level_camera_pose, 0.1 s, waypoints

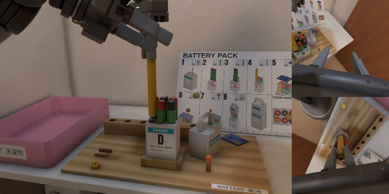R 4 71 632, 0 100 0, -45 0 89, 21. L 15 29 448, 83 50 22, 37 -22 -90, 60. Camera 1178, -1 27 96, 100 4 0
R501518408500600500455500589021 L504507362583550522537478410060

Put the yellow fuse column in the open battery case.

R501523408500600500455500589000 L503507362584550522537479409060
